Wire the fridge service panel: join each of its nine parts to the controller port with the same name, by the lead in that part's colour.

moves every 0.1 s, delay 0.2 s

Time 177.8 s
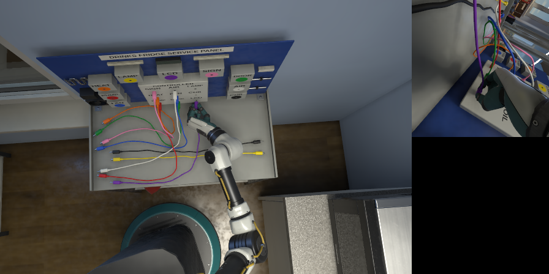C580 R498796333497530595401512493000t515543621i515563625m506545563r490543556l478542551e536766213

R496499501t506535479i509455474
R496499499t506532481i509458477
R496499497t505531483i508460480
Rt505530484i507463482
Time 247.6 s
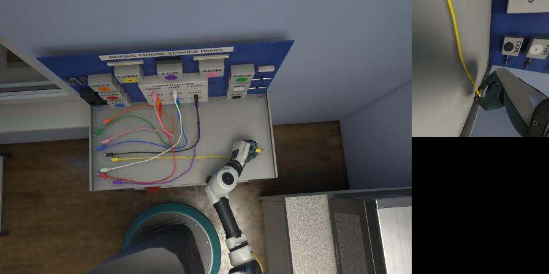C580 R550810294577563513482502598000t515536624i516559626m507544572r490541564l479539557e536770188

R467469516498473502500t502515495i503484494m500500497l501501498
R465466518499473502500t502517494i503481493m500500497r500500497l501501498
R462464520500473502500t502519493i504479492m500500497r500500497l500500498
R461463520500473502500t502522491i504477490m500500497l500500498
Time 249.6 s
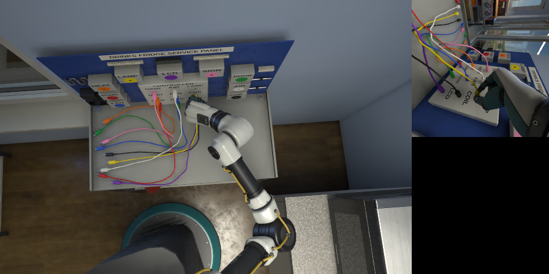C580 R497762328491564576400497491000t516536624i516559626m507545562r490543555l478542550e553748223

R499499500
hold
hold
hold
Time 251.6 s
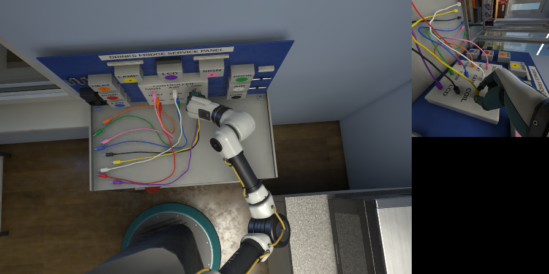C580 R498762332488562577401497488000t516537624i518559626m507545562r490543555l478542550e549749227

R499499504t504535481i507463479
R499499506l501500500
R499499507
hold
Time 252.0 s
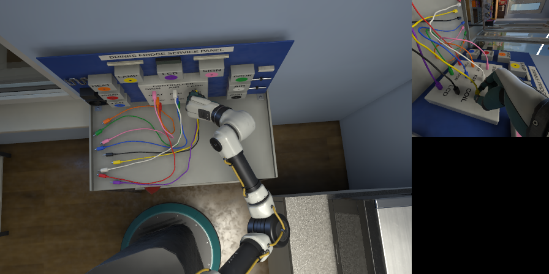C580 R498762332488563577401497487000t516538624i516559626m507545563r490543556l478541551e549749227

hold
R500499506
R501499507
R501499509
R501499510
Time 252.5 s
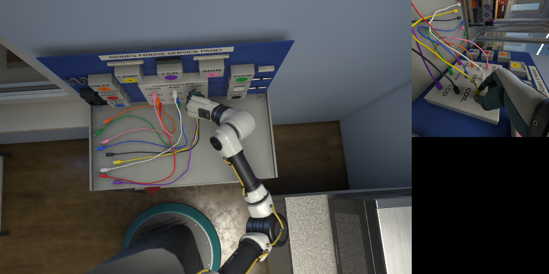C580 R498762333488563577401497487000t517538624i516559626m507545563r490543556l478542551e548750227

R500499512
R500500512t502533482i508462478
R500501511
hold
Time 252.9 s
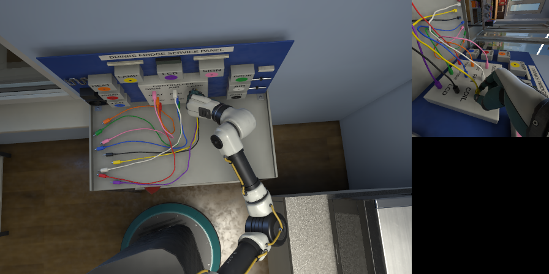C580 R498762333488563577401497487000t517539623i516560626m507545563r490543556l478542551e547750229

R500501508
hold
R500501507
R500500506
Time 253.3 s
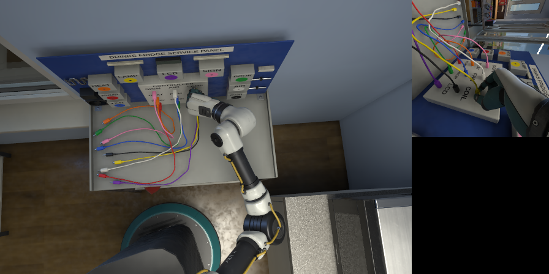C580 R498762334488563577401497487000t518539623i516560626m507545563r490543556l478542551e546750229

hold
hold
R499499503
R499498500
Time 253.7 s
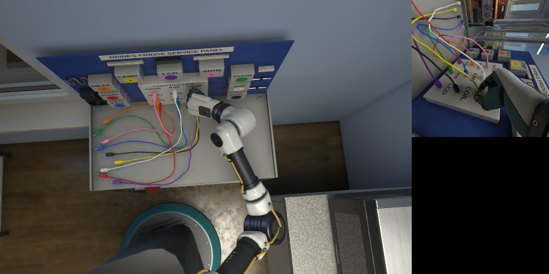C580 R498762334488563577401497487000t518539623i516560626m507545563r490543556l478542551e547750229

R499498498
R499498495
hold
Rt503530485i507464481m500500499r500500499
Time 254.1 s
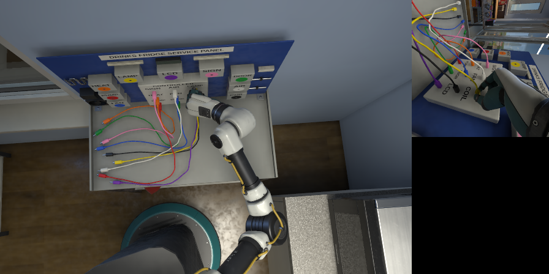C580 R498762334488562577401497487000t517539623i515560626m507545563r490543556l478542551e548750228

Rt504533482i508461478
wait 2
Rt502518493i504479492
Rt500499500i500499500
R499498496t500498500i499502500
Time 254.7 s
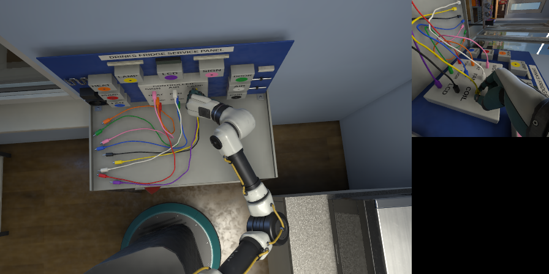C580 R498762334489562577401497488000t516539623i516560626m507545562r490543556l478542551e549749227

Rt500496500i498504500
Rt500493500i499506499m500500502r500499502l500499501
Rt499492500i499504499m500499504r500497503l501497503
Rt499495500i499501499m499499508r500498506l501498505
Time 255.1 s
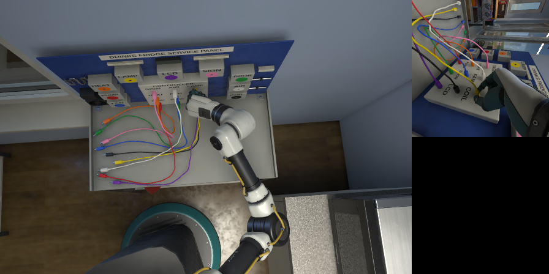C580 R498762333489562577401497488002t516536624i516562627m507545562r490543556l478542551e549749227

Rm499499505r500499504
hold
Rt500500501m500500502r500500502l500500502
R500494496r500500502
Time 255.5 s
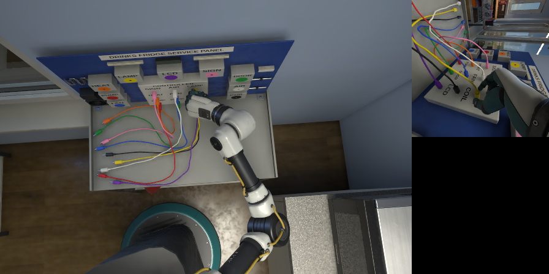C580 R498762333489562577401497488011t515529624i515566626m506543569r490541561l479539555e549749227

R501487491i500499500m500500502r500500502l500500502
R500480487498502501500m500500502r500500502
R498478486494505504500m500500502r500500502l500500502
R493478486489509508500m500500502r500500502
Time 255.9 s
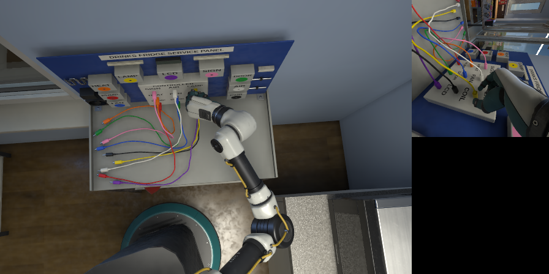C580 R498759331489563577401497488010t515529625i515565626m506543571r490541563l478539558e552747226

R487481487485513511500m500500502
R481484487482516514500
R478487488481517515500m500501502
R476489487481517515500
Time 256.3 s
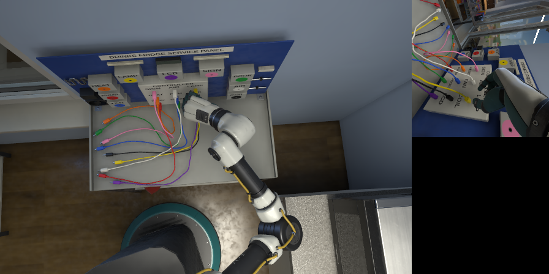C580 R495752325491573568401485503010t515529625i515565626m506543573r490541565l478539559e556743226

R475490487481517515500r500499501
R475492487482517515500
R476493487482517515500
R478494488484515514500
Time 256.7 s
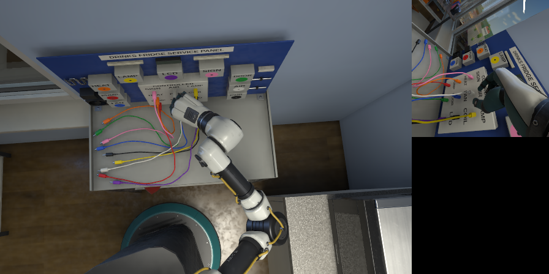C580 R486749320488586549410469532011t515529625i515565626m506544574r490540566l478539559e548749228

R480494489486513512500
R484495491488511510500
R488496493491508507500
R493497495495505504500
